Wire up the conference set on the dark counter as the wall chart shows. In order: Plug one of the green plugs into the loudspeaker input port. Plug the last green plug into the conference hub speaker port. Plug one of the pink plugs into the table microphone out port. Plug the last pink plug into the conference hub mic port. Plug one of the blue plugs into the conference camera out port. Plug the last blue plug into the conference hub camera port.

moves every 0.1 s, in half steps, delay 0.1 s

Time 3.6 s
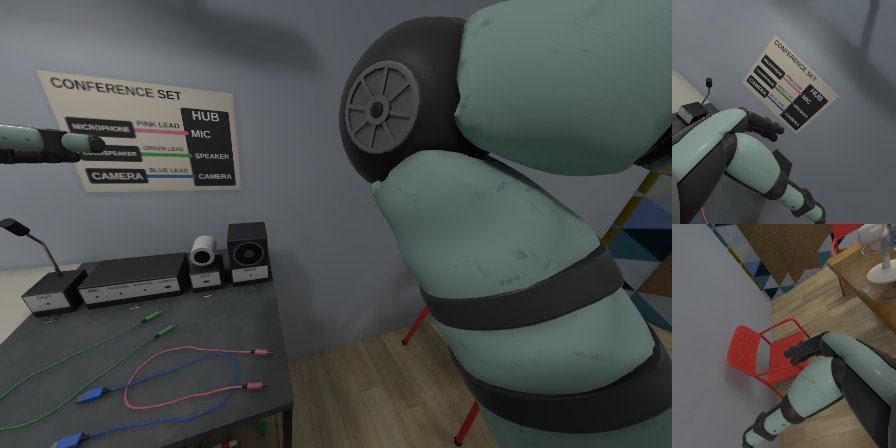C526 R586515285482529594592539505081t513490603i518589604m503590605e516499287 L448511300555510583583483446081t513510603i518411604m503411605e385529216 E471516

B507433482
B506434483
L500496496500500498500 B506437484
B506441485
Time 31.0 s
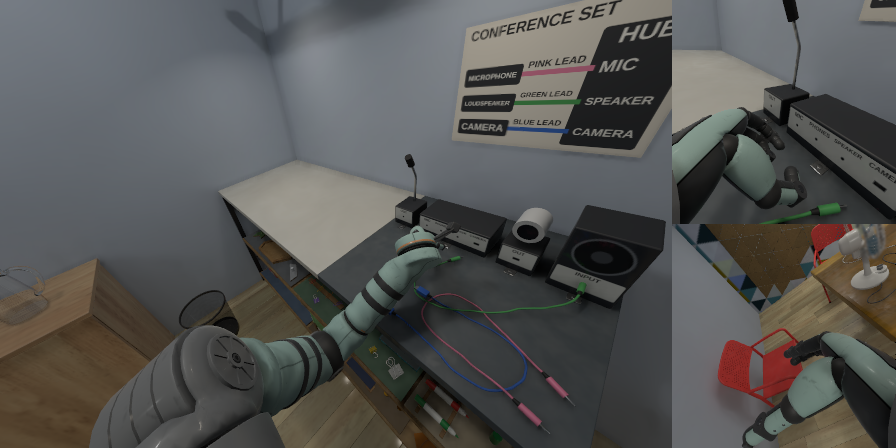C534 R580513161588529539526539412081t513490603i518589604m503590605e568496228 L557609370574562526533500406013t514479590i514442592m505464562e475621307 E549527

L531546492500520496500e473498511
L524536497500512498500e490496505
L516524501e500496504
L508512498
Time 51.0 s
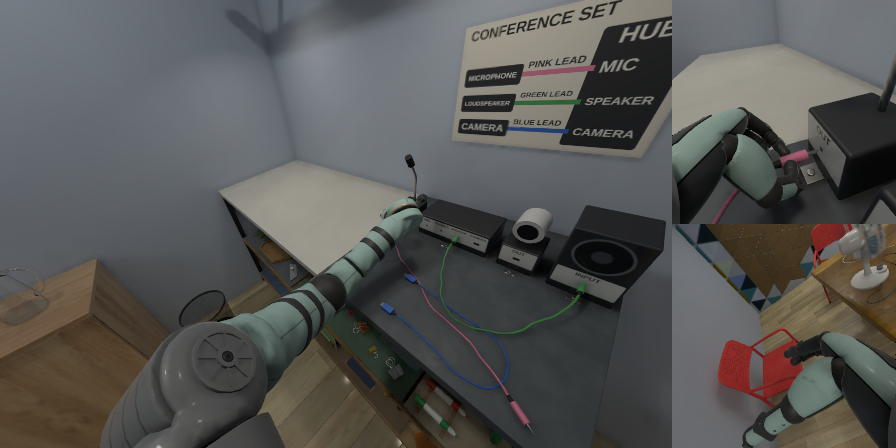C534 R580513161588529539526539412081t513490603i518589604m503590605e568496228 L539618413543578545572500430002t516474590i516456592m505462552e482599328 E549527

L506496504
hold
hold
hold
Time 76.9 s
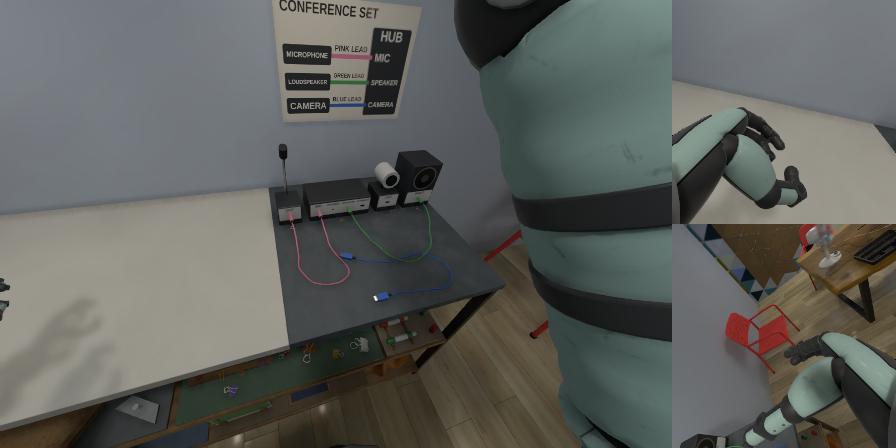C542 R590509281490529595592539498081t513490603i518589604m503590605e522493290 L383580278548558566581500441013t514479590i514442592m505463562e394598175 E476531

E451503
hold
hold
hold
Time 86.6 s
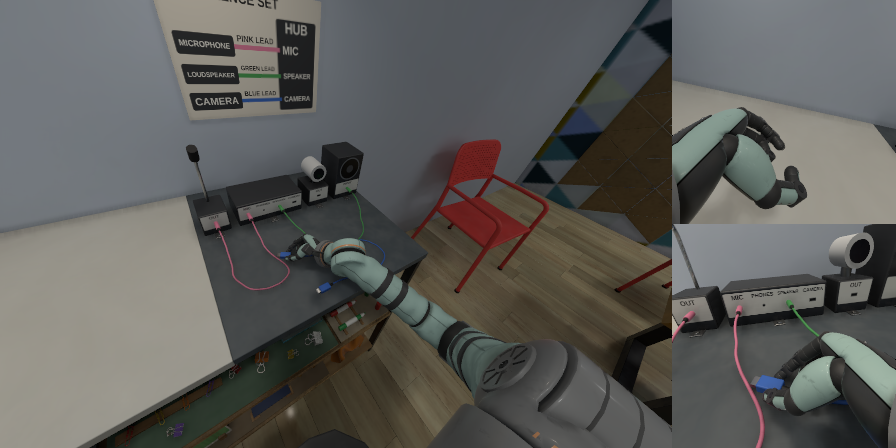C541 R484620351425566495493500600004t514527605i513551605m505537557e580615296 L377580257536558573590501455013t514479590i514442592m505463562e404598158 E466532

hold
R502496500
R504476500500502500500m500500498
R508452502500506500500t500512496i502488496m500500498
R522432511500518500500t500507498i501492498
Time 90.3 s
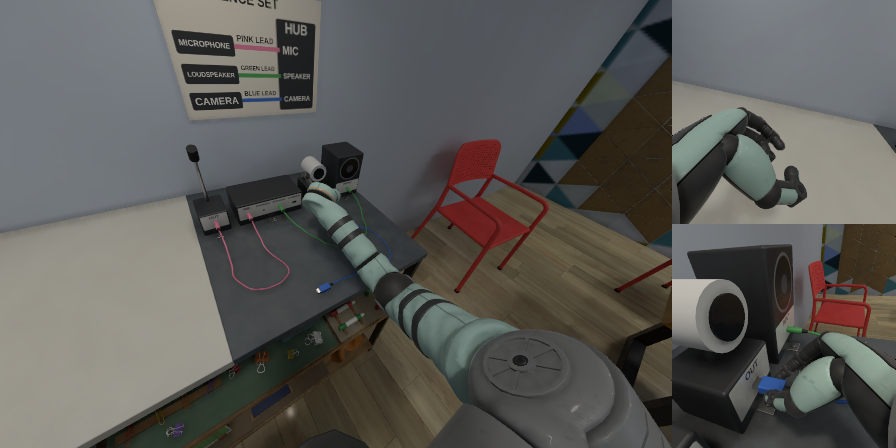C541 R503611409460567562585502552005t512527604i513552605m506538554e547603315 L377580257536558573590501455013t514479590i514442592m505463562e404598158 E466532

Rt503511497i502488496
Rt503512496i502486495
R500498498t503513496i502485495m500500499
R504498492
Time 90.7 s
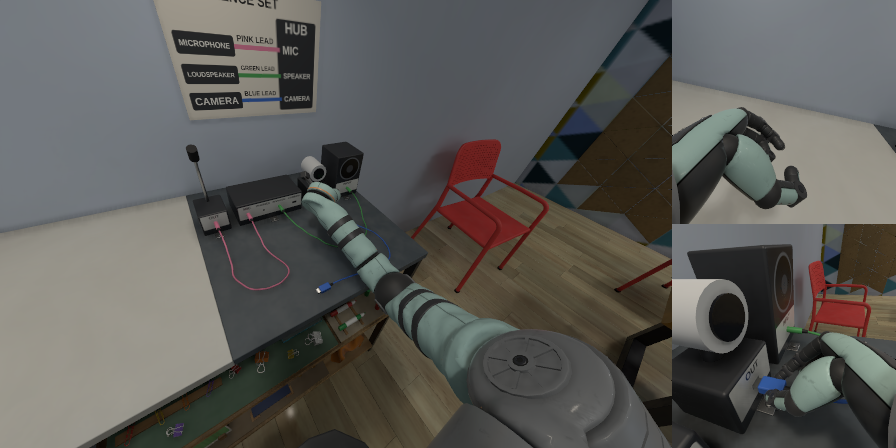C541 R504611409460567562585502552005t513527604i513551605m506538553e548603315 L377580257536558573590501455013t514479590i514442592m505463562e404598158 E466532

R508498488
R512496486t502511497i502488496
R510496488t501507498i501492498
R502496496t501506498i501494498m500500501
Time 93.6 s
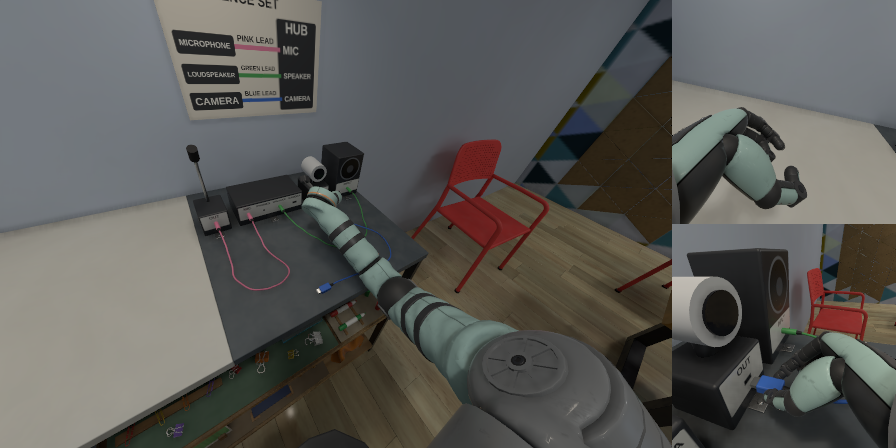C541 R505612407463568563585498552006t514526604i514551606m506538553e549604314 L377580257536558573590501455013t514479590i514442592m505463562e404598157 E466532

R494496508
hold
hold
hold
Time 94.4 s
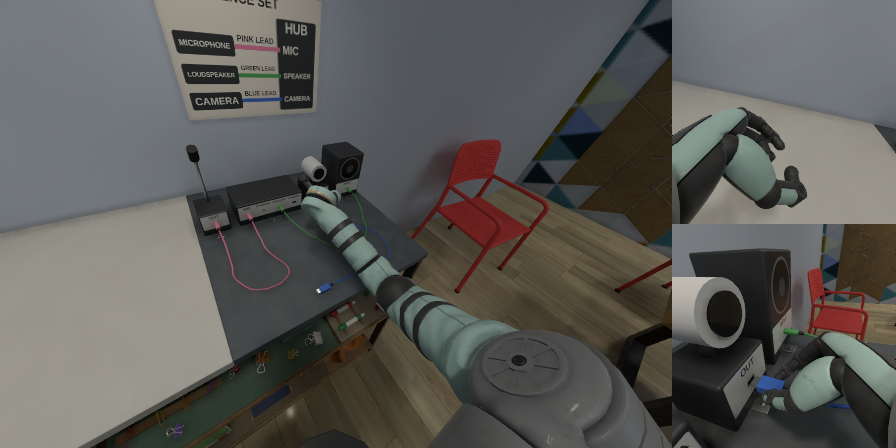C541 R505612407463568563585498552006t514526605i513551606m506538554e549605313 L377580257536558573590501455013t514479590i514442592m505463562e405598157 E466532

hold
R502498500
R500498504
R498498506
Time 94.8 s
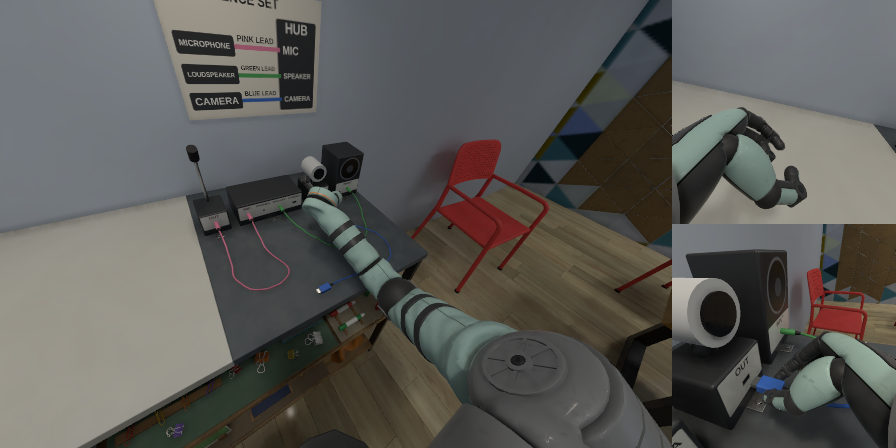C541 R505612406463568563585498552006t514526605i513551606m506538554e549605313 L377580257536558573590501455013t514479590i514442592m505463562e405598157 E466532

R498496504
hold
hold
hold
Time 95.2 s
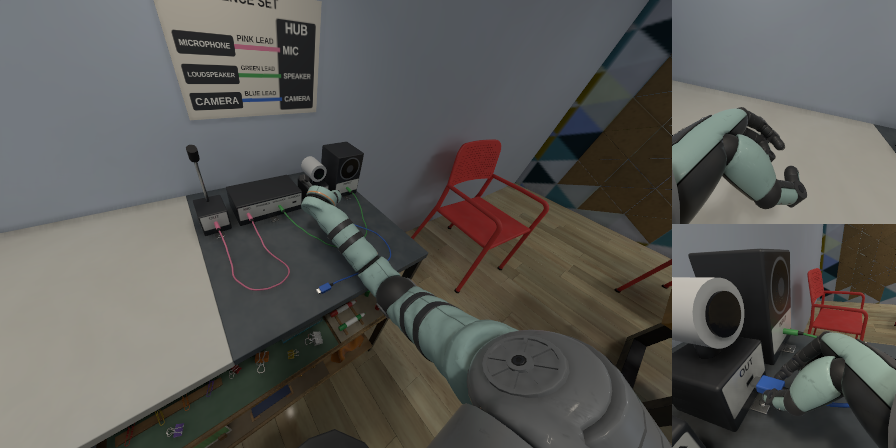C541 R505611407463568563585498552006t514526605i513551606m506538554e549604314 L377580257536558573590501455013t514479590i514442592m505463562e405598157 E466532

R500498502498500500500
R500498502496500502500
R500496504
R498496504
R496496506
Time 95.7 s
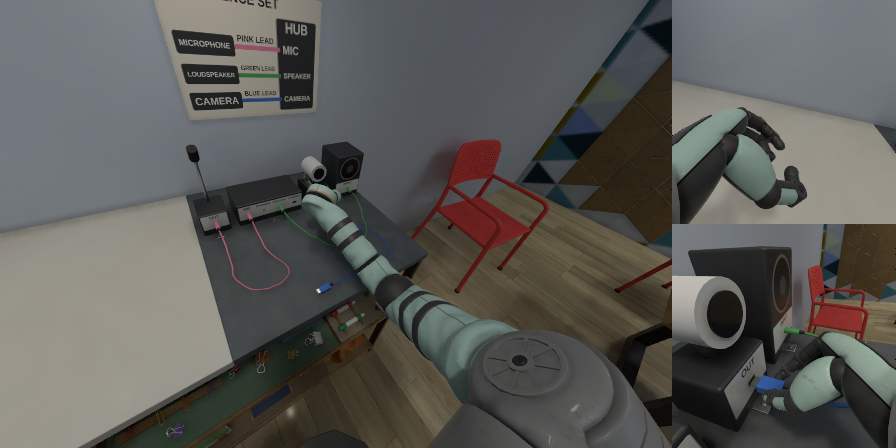C541 R504611408462569562585499552006t514526605i513551606m506538554e548603314 L377580257536558573590501455013t514479590i514442592m505463562e405598157 E466532

R496498506
R498498504t501508498m500500501
Rt501509497i501491497
Rt502510497i502490497m500500499
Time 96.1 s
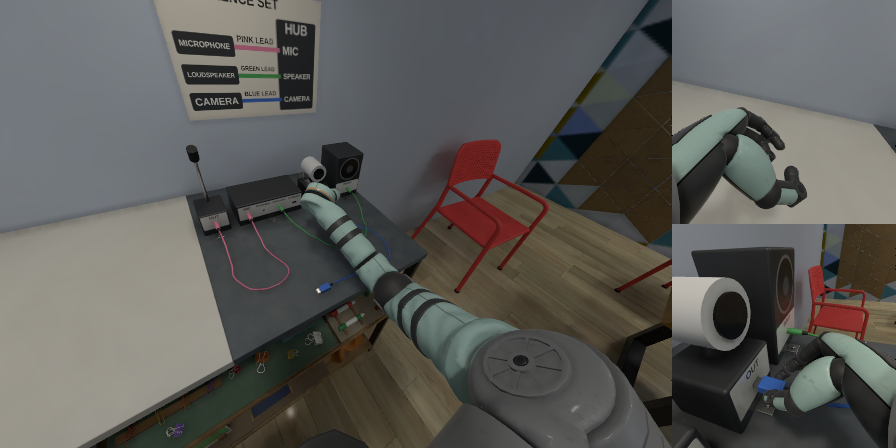C541 R503611409462569562585499552006t513526605i513551606m506537554e547603315 L377580257536558573590501455013t514479590i514442592m505463562e404598158 E466532

Rt502511497i502488496
Rt503513496i503486495
R504498496t503514496i502486495
R506498490
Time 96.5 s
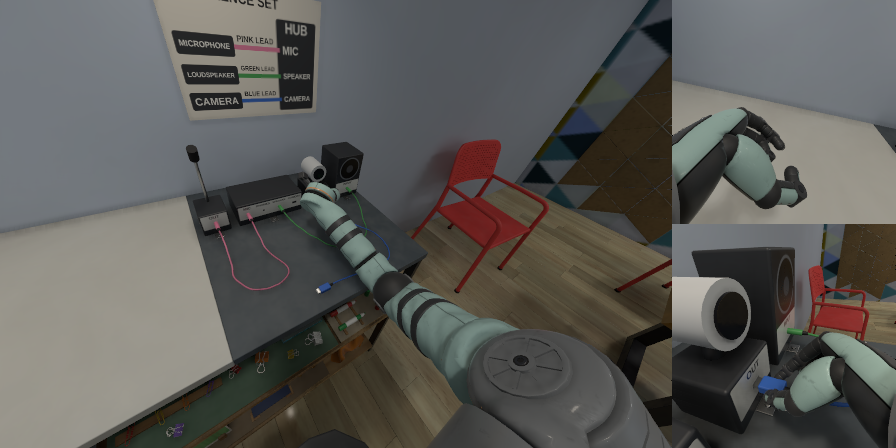C541 R503611409462569562585499552005t513527604i514551606m506538553e547603315 L377580257536558573590501455013t514479590i514442592m505463562e404598158 E466532

R508498486t501512497i501488496
R510496486t500507498i501492498e512504498
Rt500506498i501493498
R500496500i501493498m500500501
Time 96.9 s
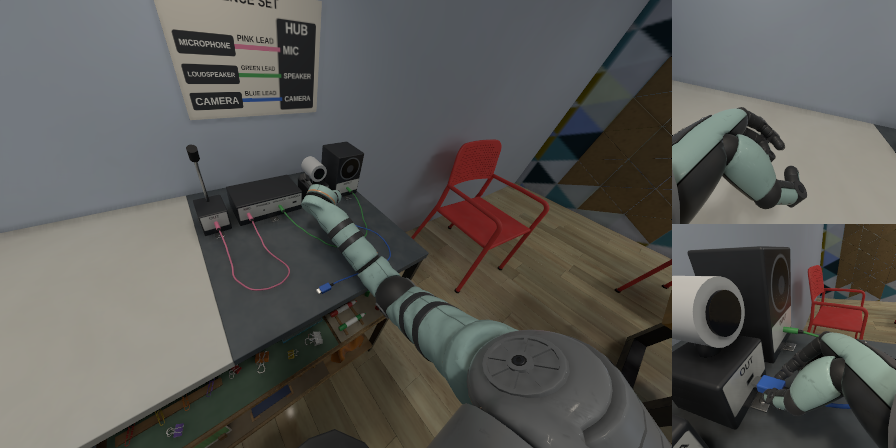C541 R505611406462569562585499552005t514526605i513551606m506537553e549604314 L377580257536558573590501455013t514479590i514442592m505463562e405598157 E466532

R496496506
R496496508
hold
hold
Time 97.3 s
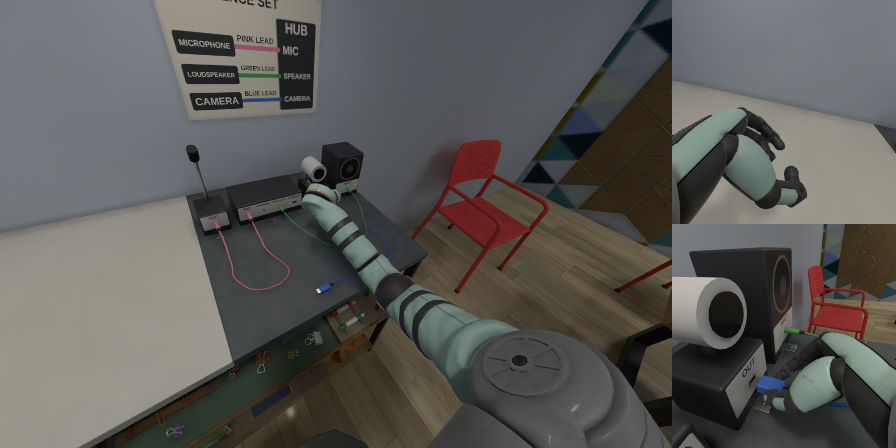C541 R504611408462569562585499552006t514526604i513551606m506537554e548603315 L377580257536558573590500455013t514479590i514442592m505463562e405598157 E466532

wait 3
R502498498
R502500498
R500498502
R500498504
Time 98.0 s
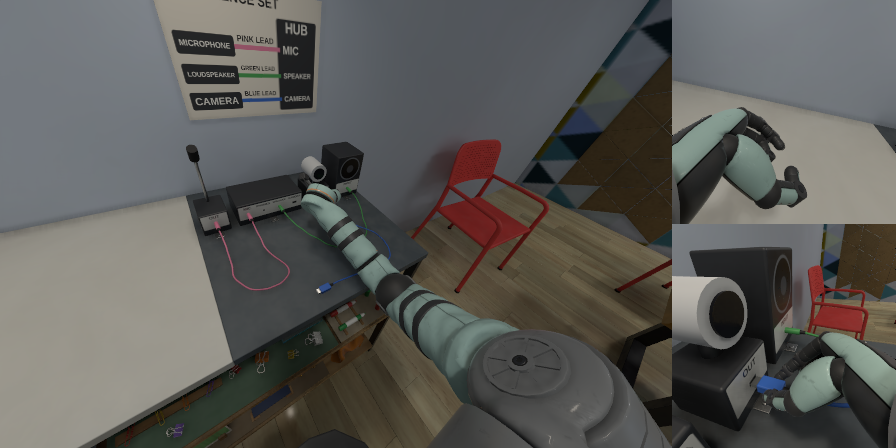C541 R504612408462569562585499552006t514526604i513551606m506537554e548603315 L377580257536558573590501455013t514479590i514442592m505463562e405598157 E466532

R498498506
R496496506
R496496504i501492498
Rt502508498i501491497
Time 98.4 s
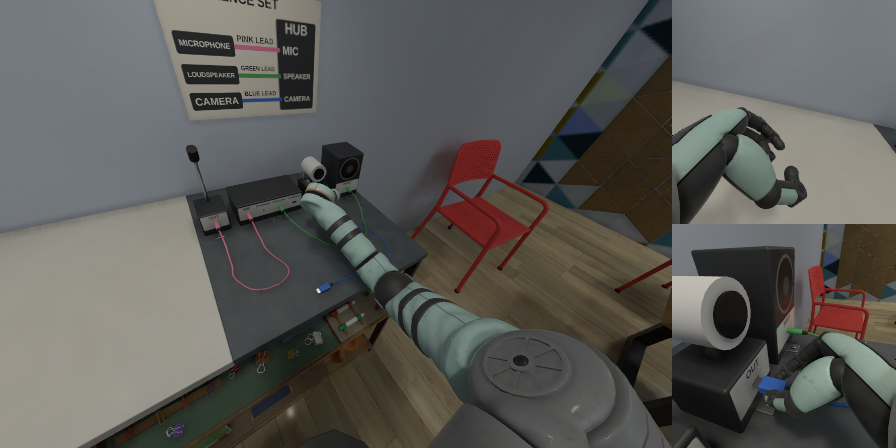C541 R503611409462569562585499552006t512526604i513551606m506537554e547602316 L377580257536558573590501455013t514479590i514442592m505463562e404598158 E466532

Rt503510498i502489497
Rt503511497i502488496m500500499
Rt504515496i503484494
Rt504525489i505474487m499500500
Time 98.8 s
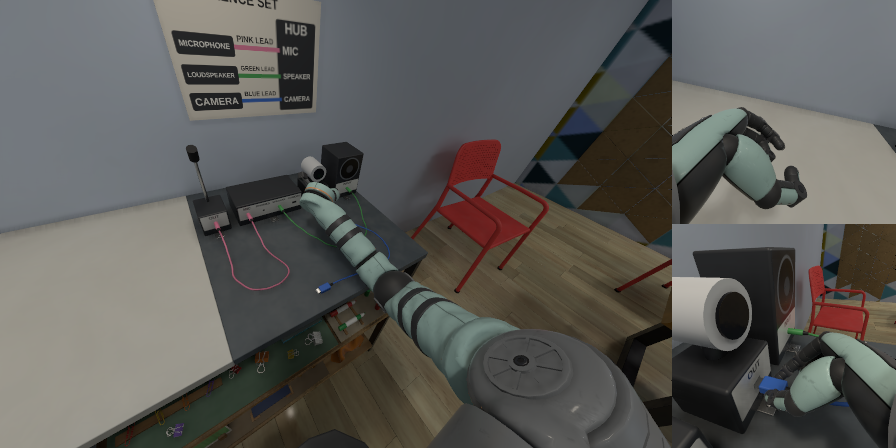C541 R503611409462569562585499552005t512527604i513551606m506537554e547602316 L377580257536558573590501455013t514479590i514442592m505463562e404598158 E466532

R500500502498500502500t505532484i507468481
R496500504496506506500i507468481
R494500506494514512500t506532484i507468481m500500499
R492498508491516516500
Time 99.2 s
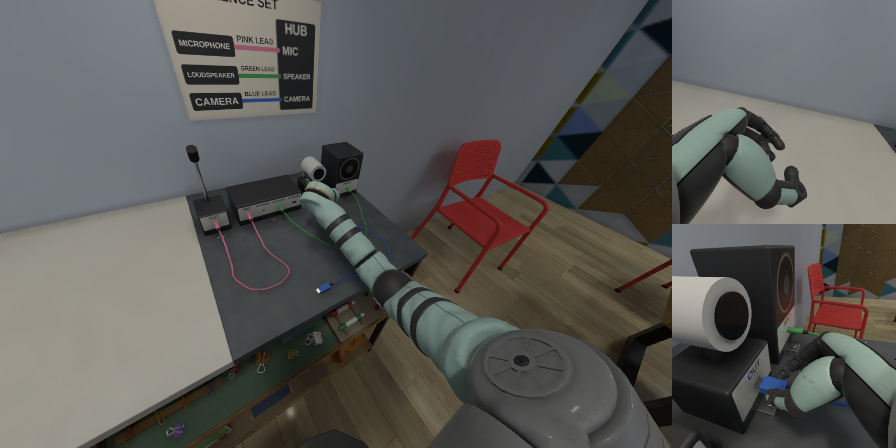C541 R503612410463569562587503549003t512528604i513551605m505537554e544601316 L377580257536558573590501455013t514479590i514442592m505463562e404598158 E466532

R490498510491516516500
R490500510491514516500
R490500512494512514500
R488502514
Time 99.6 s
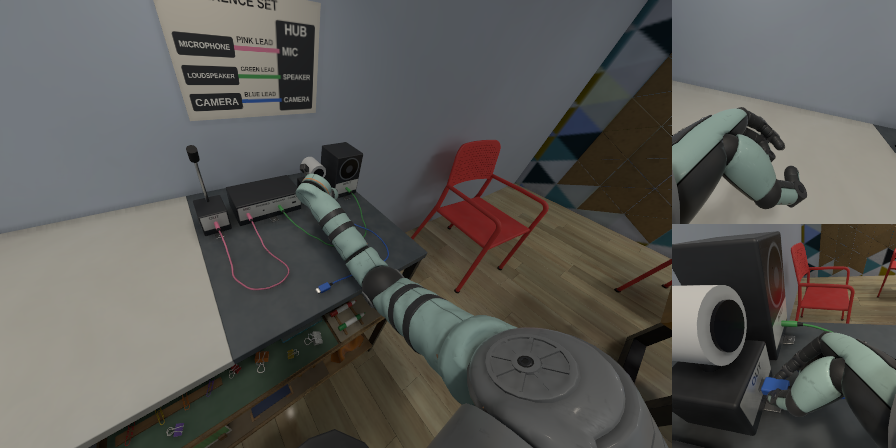C541 R502611411462568562591516538003t509528604i513551605m505537553e538599317 L376580257536558573590501455013t514479590i514442592m505463562e404598158 E466532

R490502512t511531484
R492500510500500502500t508531484
R492500508
hold
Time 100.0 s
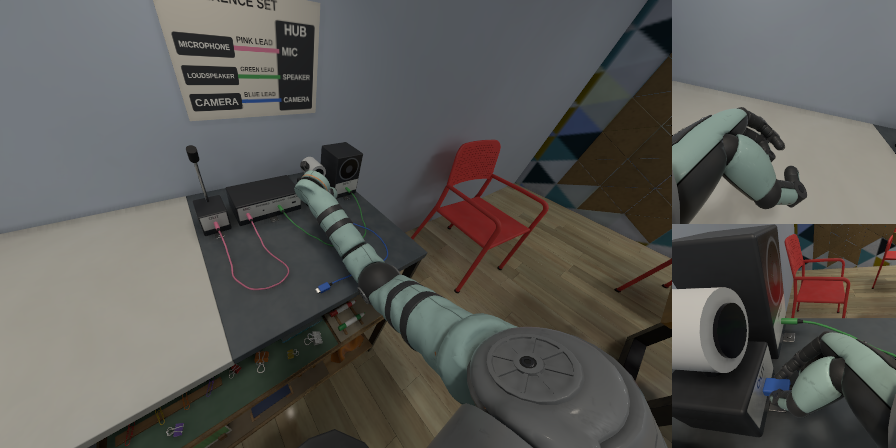C541 R501611412462568563591518536002t506530603i513551605m505537553e537598318 L376580257536558573590501455013t514479590i514442592m505463562e404598159 E466532

hold
R496502502
R498502496
R500502494
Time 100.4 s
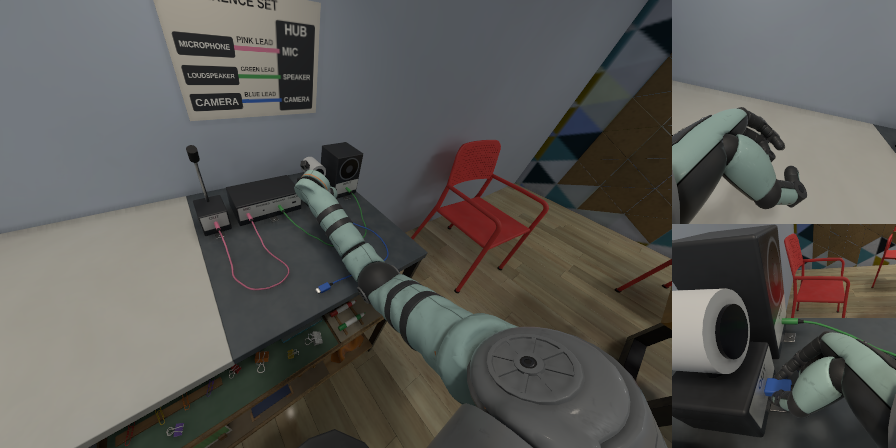C541 R501611412462568563591518536002t506530603i513551605m505537553e537598317 L376580257536558573590501455013t514479590i514442592m505463562e404598158 E466532

R500500494
R500500494
hold
hold
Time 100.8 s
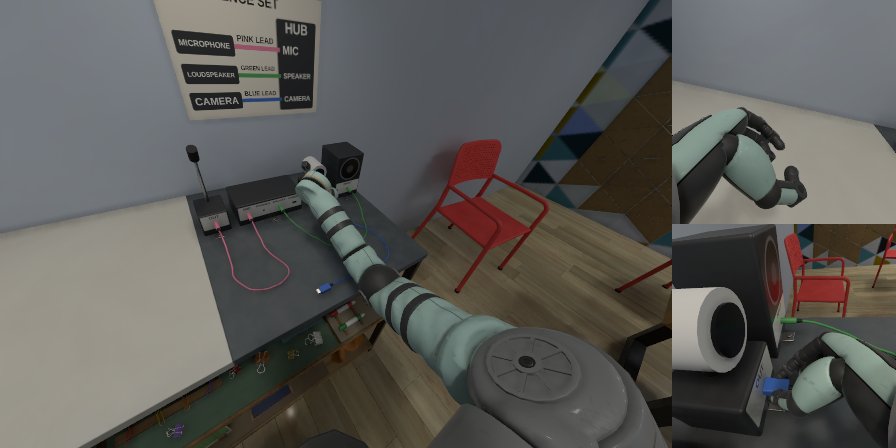C541 R502611411462568563591518536002t507529603i513551605m505537553e538599316 L377580257536558573590501455013t514479590i514442592m505463562e404598157 E466532

R502496498500500500500
hold
hold
hold
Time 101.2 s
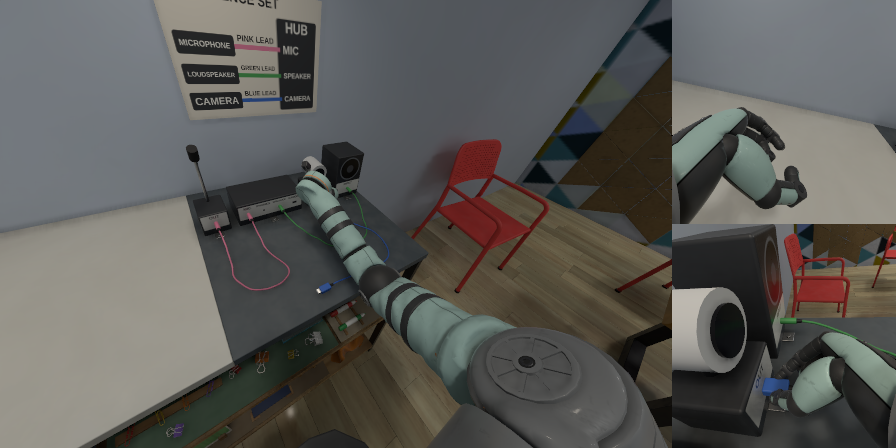C541 R502611411462568563591518536002t507529603i513551605m505537553e538599316 L377580257536558573590501455013t514479590i514442592m505463562e405598157 E466532

R502496498
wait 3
Rt509529486i506469483
Rt505515495i503484494
Rt500499500i499500500
Ri499501500
Rt500498500i499501500
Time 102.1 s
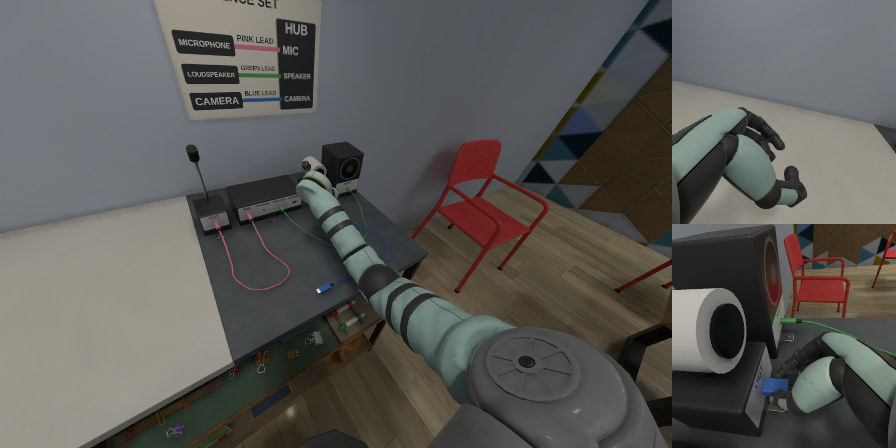C541 R502611411462568563591518536005t507528604i514553606m505537553e538599316 L377580257536558573590501455013t514479590i514442592m505463562e405598157 E466532

Rt500499500i500501500
Rt500497500i500503500
Rt503491500i500509499m500500502
Rt504492501i499508499m500499506
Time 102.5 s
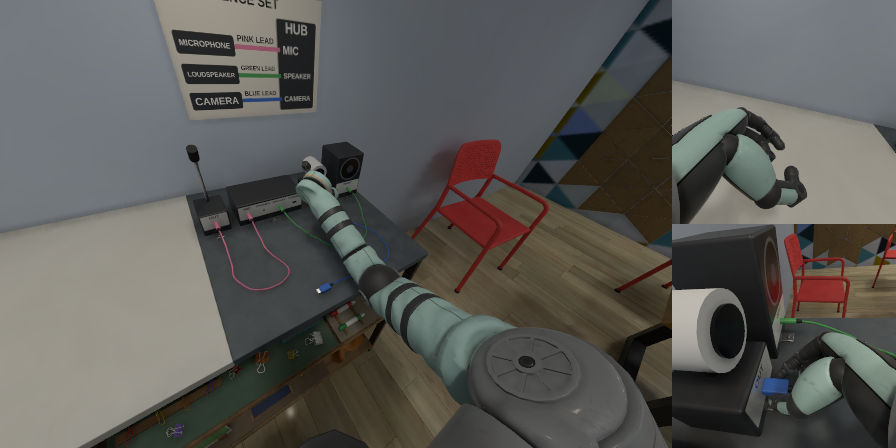C541 R502611411462568563591518536011t507523604i514557606m505537553e538599316 L377580257536558573590501455013t514479590i514442592m505463562e405598157 E466532

Rt504494501i499505500m500499507
Rt503497501i499501500m500499506
R506486488500494500500t502499500m500500504
R515470473500484500500
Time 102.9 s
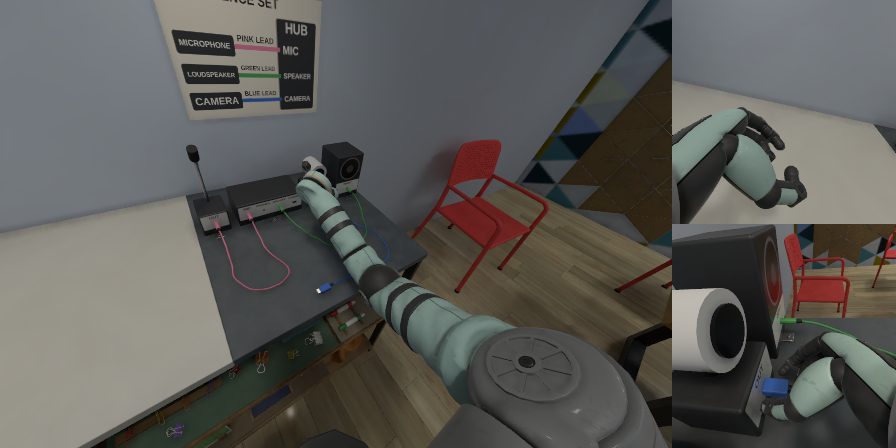C541 R503610410461568562591518538019t512517605i513562605m505536561e539600316 L377580257536558573590500455013t514479590i514442592m505463562e405598157 E466532

R524460455502470498500t501500500
R532456437504456496500
R535464425504448496500m500500501e581540471
R531478419504444498500e591534469
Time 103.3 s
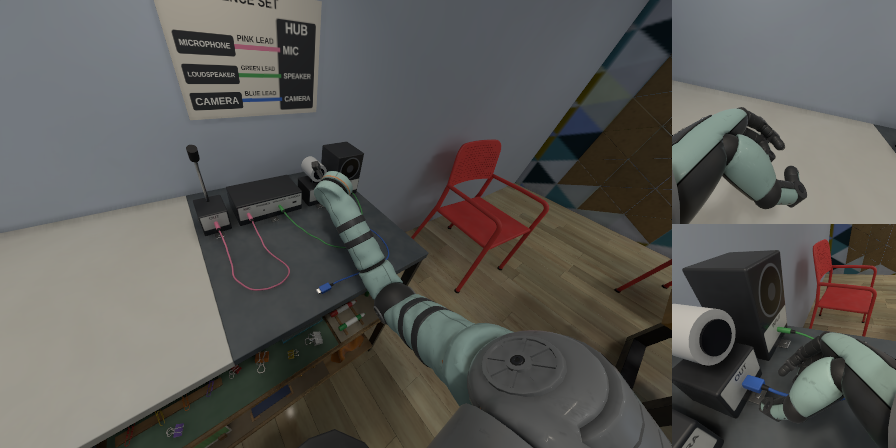C541 R508602396445568549576514564019t512517604i512562605m505536562e553609309 L377580257536558573589501455013t514479590i514442592m505463562e405598157 E466532

R529490419504442498500e595526465
R525498419504442498500e595518463
R525500417504442498500
R525502417504440498500
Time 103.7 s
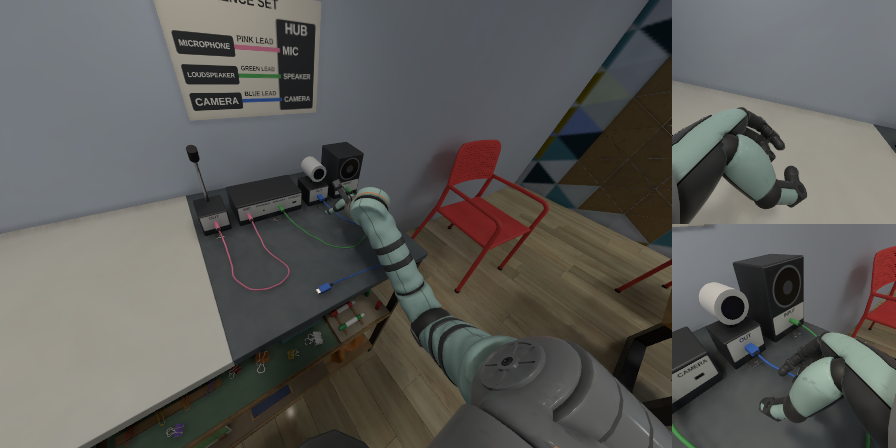C541 R512601377431568525542510590019t512518605i512562605m505536562e573614300 L377580257536558573589501455013t514479590i514442592m505463562e404598157 E466532

R523504419504440500500
R523506419504442502500
R523506419506442502500
R523506419506440502500
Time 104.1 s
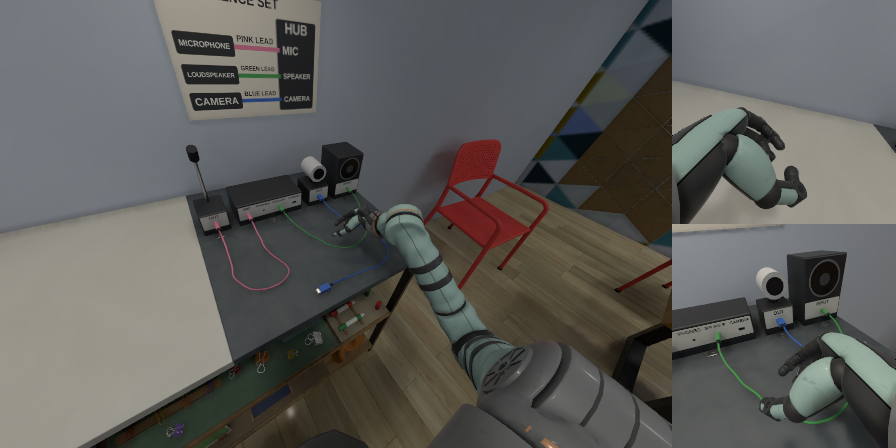C541 R516603358427568496499505600019t513517605i512562605m505536562e591612290 L377580257536558573589501455013t514479590i514442592m505463562e404598158 E466532

R519510419504440502500e551488464
R515514420504442504500e535494465
R508522430502450504500e523498471
R502528440502458502500e511502478
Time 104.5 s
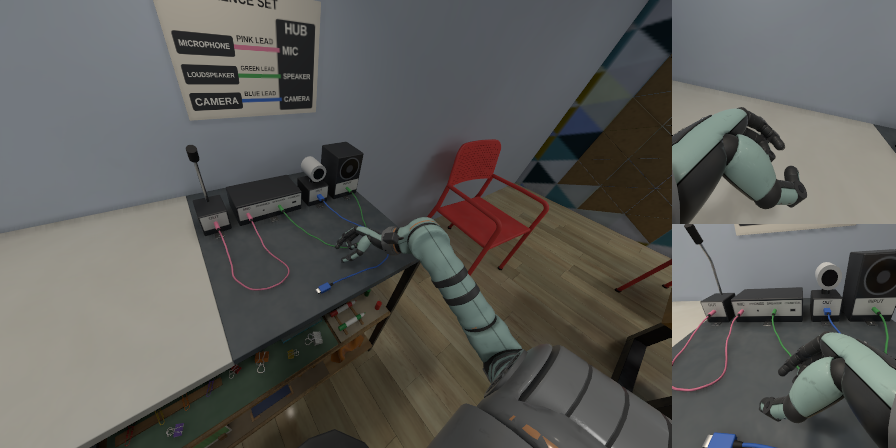C541 R518607340433567469459501591019t513517605i512562605m505536562e600611282 L377580257536558573590501455013t514479590i514442592m505463562e404598158 E466532

R496528454502468502500
R489528470500480502500
R491520484500490502500
hold
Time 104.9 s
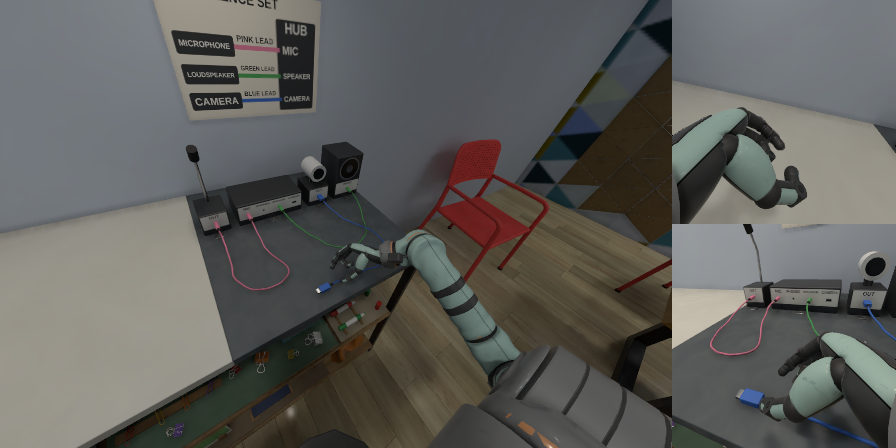C541 R517613333438567459444499583019t513517605i512562605m505536562e599613278 L377580257536558573590501455013t514479590i514442592m505463562e404598158 E466532

R502498498498498500500
hold
hold
R494504496
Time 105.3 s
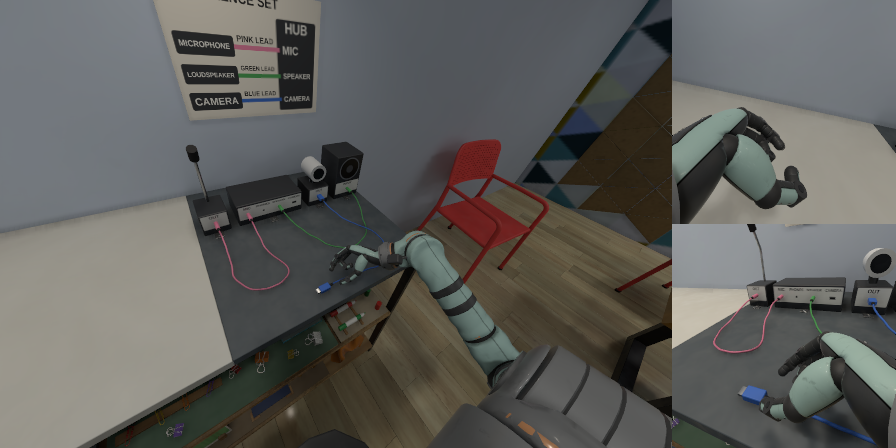C541 R517613333438567458444500583019t513517605i512562605m505536562e599612279 L377580257536558573590501455013t514479590i514442592m505463562e404598158 E466532

R484512489
R481518485
R483522483
R488522488
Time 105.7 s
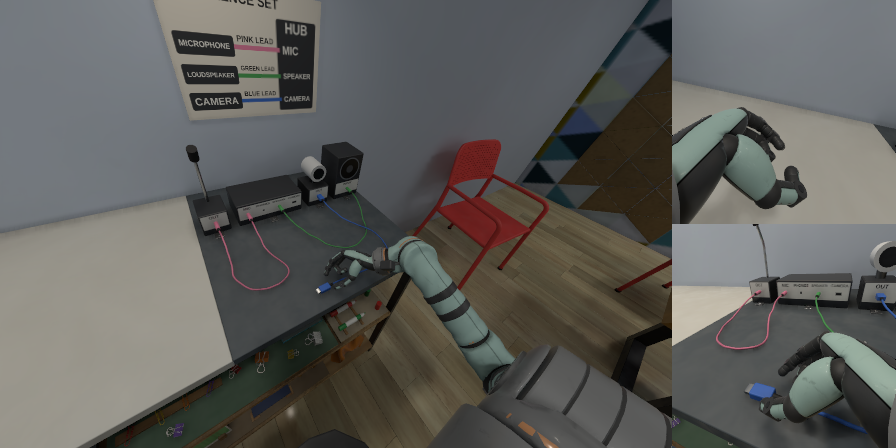C541 R513618330438567458444500583019t513517605i512562605m505536562e597615276 L377580257536558573590501455013t514479590i514442592m505463562e404598158 E466532

R494520494500500498500
R498512496
hold
R500502498
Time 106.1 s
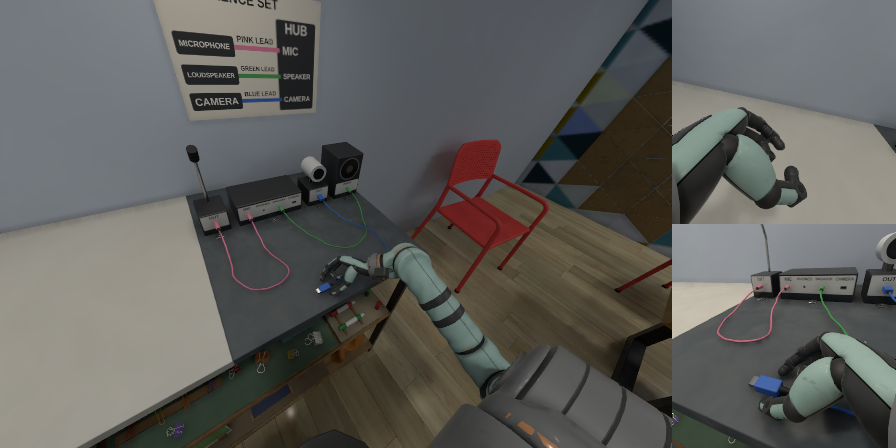C541 R512620330439567458444500583019t513518605i513562605m505536562e596616275 L376580257536558573590501455013t514479590i514442592m505463562e404598158 E466532

Ri500499500e492508496
R500502498500500500500
hold
Rt498500500
Rt499505500i500495500
hold
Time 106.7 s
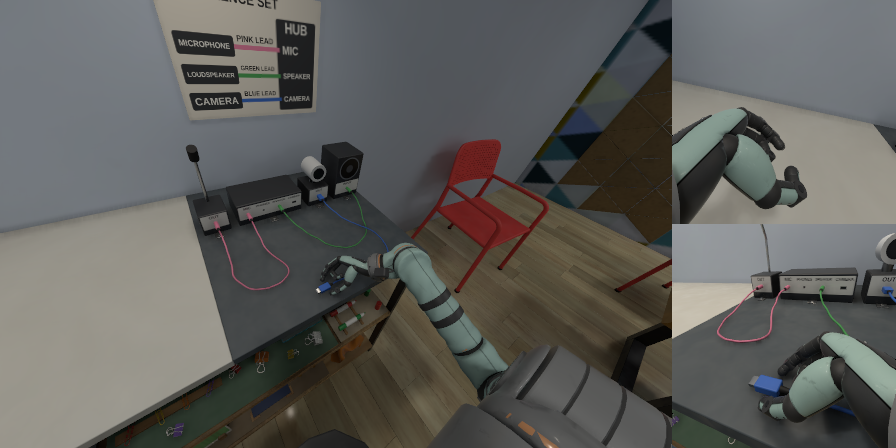C541 R512620330439567458444500583018t514518605i513561605m505536562e595617275 L377580257536558573590501455013t514479590i514442592m505463562e404598158 E466532

Rt499505500
Rt498505500i499495500
Rt498505500i499495500
Ri499494500
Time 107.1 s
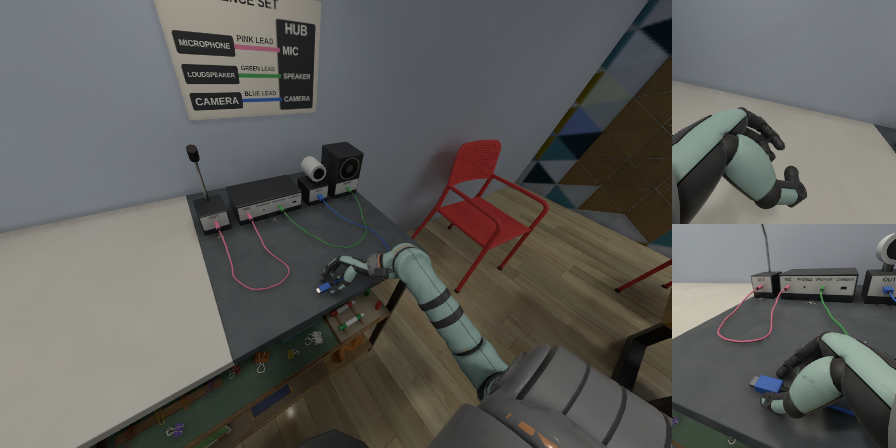C541 R512620330439567458444500583011t514524605i513558606m505536562e595617275 L377580257536558573590501455013t514479590i514442592m505463562e404598158 E466532

Rt499505500i500493500
Rt499506499i500492499
Ri500491499
Rt499502499i500494498
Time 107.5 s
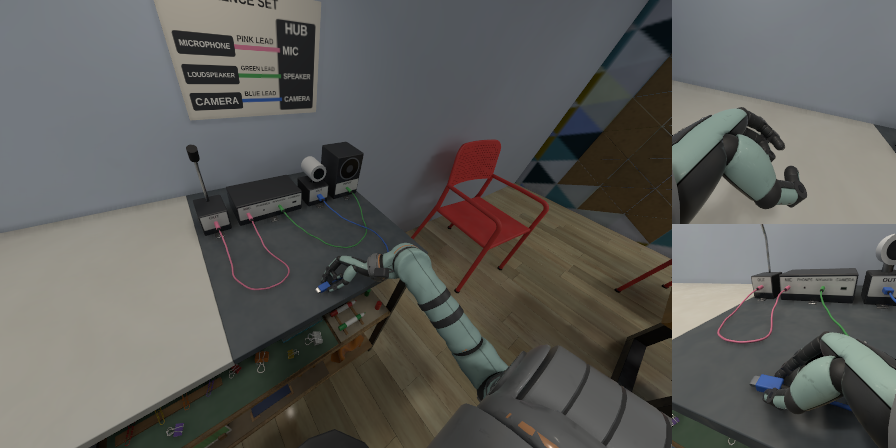C541 R512620330438567458444500583005t513527605i513554607m505536562e595617275 L377580257536558573590501455013t514479590i514442592m505463562e404598158 E466532

Rt500507498i501490497m500500499
Rt501512496i502485495m500500497
Rt501515495i502484494
Rm500500497
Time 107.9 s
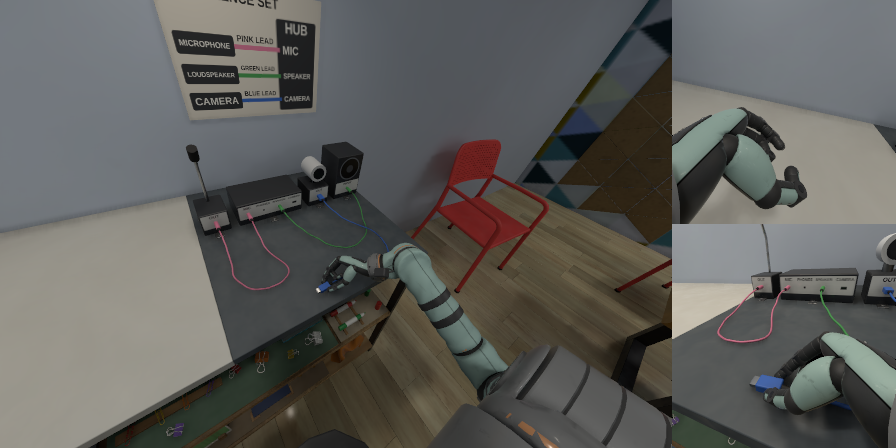C541 R512620330439567458444500583004t514528604i513552606m505536560e595617275 L377580257536558573590501455013t514479590i514442592m505463562e404598158 E466532

R502486500500506500500m500500497
R502464504500514500500i502485495
R495444518500530500500t500512496i502487496m500500497
R487434536500546498500t500508498i502491498e479502523
